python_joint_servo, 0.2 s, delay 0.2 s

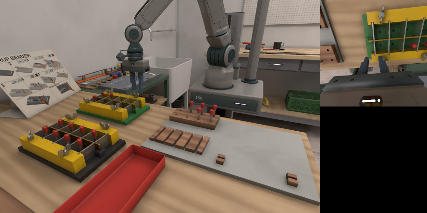R joints 20 23 -25 115 13 44 -53, 390 -294 126, 0 -1 -100, -1 -100 1, 28. Torso joints 504. Base. Camera 1043 167 371, -81 -43 -40, -46 89 -3
arm.servo_j([0.357, 0.396, -0.440, 2.012, 0.228, 0.775, -0.917])
arm.gripper.move(0.028)
torso.move(0.504)
base.move(0.000, 0.000, 0.000)

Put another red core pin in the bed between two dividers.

arm.servo_j([0.135, 0.223, -0.430, 2.233, 0.135, 0.709, -0.646])
